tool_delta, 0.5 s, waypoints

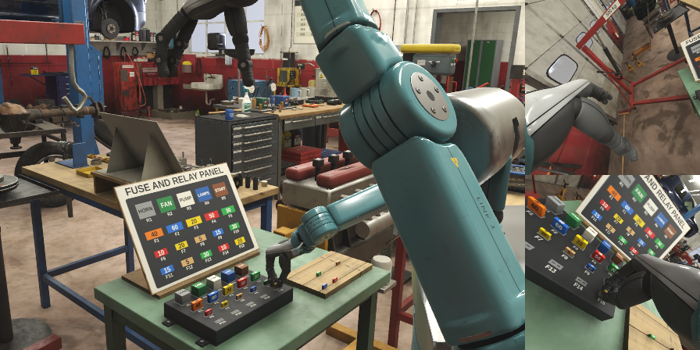R 48 579 1150, -5 100 6, -68 -8 73, 0, tips 15 40 124, 25 53 126, 7 55 125. L -76 31 688, -10 100 2, 98 10 -19, 96, tips 15 12 123, 21 -106 124, 4 -106 125. Base. Camera 639, 0 25 97, 100 -2 0

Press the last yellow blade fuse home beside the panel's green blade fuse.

R500497513501500500500t502520492i497489496m499491496 L501500500
